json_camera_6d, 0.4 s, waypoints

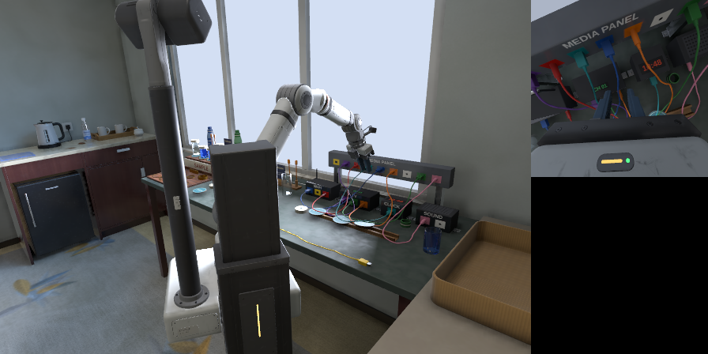R 436 -37 1411, 40 80 44, 46 25 -86, 28. Base. Camera 615, -6 -95 -30
{"arm": {"position": [0.436, -0.037, 1.411], "rotation": [0.796, -0.541, 0.270, 0.457, 0.245, -0.855], "gripper": 0.028}, "base": [0.000, 0.000, 0.000]}

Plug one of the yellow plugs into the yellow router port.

{"arm": {"position": [0.395, 0.051, 1.283], "rotation": [0.899, -0.424, -0.106, 0.028, 0.298, -0.954], "gripper": 0.028}, "base": [0.000, 0.000, 0.000]}
